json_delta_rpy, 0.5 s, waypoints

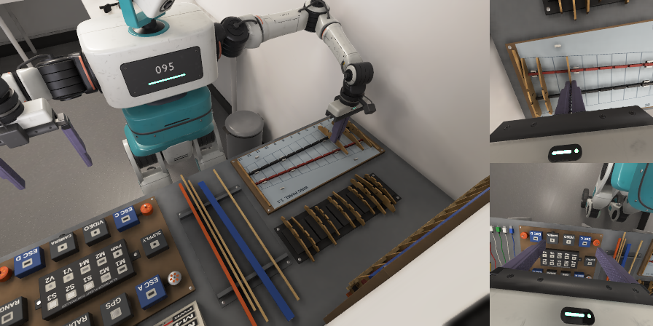R 270 -316 1052, 0 0 -100, 0 100 0, 128. L 346 498 845, 0 0 -100, 4 -100 0, 3. Base. Camera 799 -117 1535, -56 30 -77, 47 88 1

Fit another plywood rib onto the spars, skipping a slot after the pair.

{"right": {"position": {"x": 0.3, "y": 0.0, "z": -0.1}}, "left": {"position": {"x": 0.2, "y": 0.6, "z": -11.9}, "grip": 0.00}, "base": {"forward": 0.1, "left": 0.0, "turn_left": 0.0}}
